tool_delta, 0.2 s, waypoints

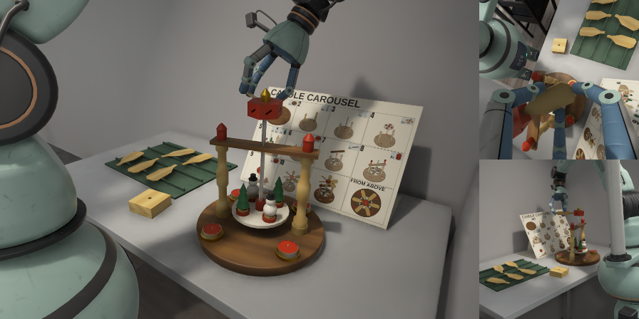R 32 124 625, -54 83 -10, 61 47 63, 47, tips 0 -33 146, 27 16 147, -26 17 146. Base. Camera 399, 0 40 92, 100 -1 0

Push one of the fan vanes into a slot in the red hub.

R498499500500499501502t500498500i502501500m498501500 B499500500
